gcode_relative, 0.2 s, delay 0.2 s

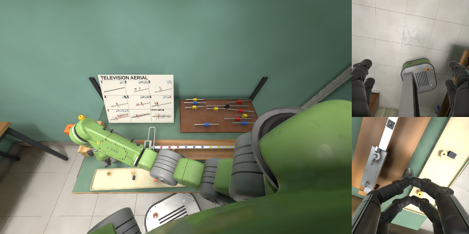R 423 163 85, -6 3 -100, -100 -6 5, 0, tips 18 -6 146, 18 7 146, -18 5 146, -18 -5 145. L 20 541 134, 0 0 -100, 96 -28 0, 126, tips 18 74 147, 18 -74 147, -18 -74 147, -18 74 147. Base. Head -25 55. Camera 97 -28 756, 52 -24 -82, -42 -91 0

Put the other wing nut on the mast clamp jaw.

T1 G91 G1 X13.1 Y3.7 Z6.4 A3.0 B0.7 C16.4 S0.0
